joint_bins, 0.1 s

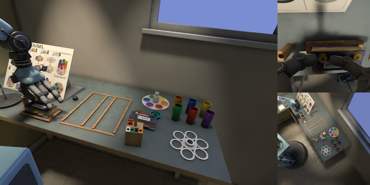R joints -59 62 -49 106 59 46 86, 644 230 853, -2 -8 -100, -31 -95 8, 24, tips 0 -25 158, 30 117 163, 0 22 160, -30 117 164. Torso joints 581. Camera 55 -239 1268, 88 -4 -48, 1 -100 9

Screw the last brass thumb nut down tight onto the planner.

130 124 134 130 121 119 98 39 128 128 128 128 129 127 128 128 128 128 129 127 128
